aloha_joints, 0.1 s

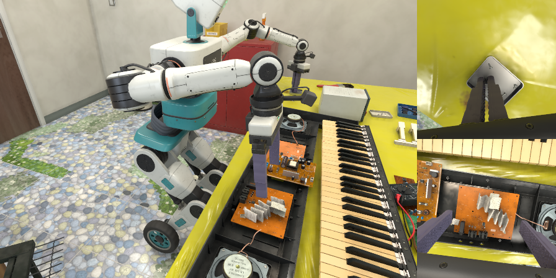R joints 129 72 -117 92 -81 93 21, 464 -461 131, 14 0 -99, -5 -100 0, 128. L joints -49 117 25 67 117 -73 39, 456 584 14, 1 0 -100, 75 -66 0, 6. Torso joints 192. Base. Camera 506 -974 516, -32 81 -50, 93 36 0
[-0.848, 2.038, 0.430, 1.177, 2.049, -1.272, 0.678, 0.05, 2.259, 1.262, -2.046, 1.604, -1.414, 1.619, 0.358, 1.00, 0.192, 0.000, 0.000, 0.000]

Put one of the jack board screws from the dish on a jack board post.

[-0.830, 2.038, 0.428, 1.180, 2.045, -1.286, 0.681, 0.06, 2.259, 1.262, -2.046, 1.604, -1.414, 1.619, 0.358, 1.00, 0.192, 0.000, 0.000, 0.000]
